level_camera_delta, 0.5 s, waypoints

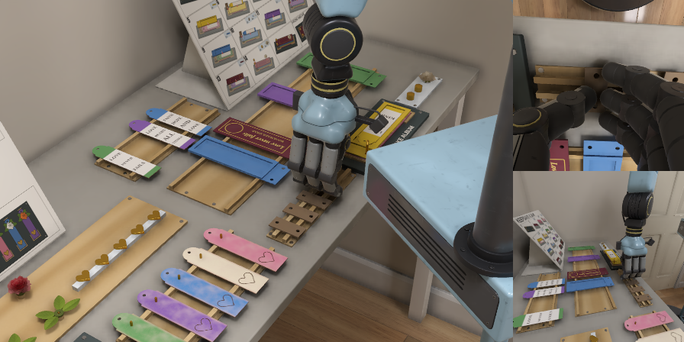R 114 820 1085, 1 100 0, -54 0 -84, 3, tips 0 -14 177, 30 12 178, 0 12 178, -30 12 179. Camera 853, 0 60 80, 100 1 0

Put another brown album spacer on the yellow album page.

R500491500500500500497t500509496i500497499m500496498r500496498
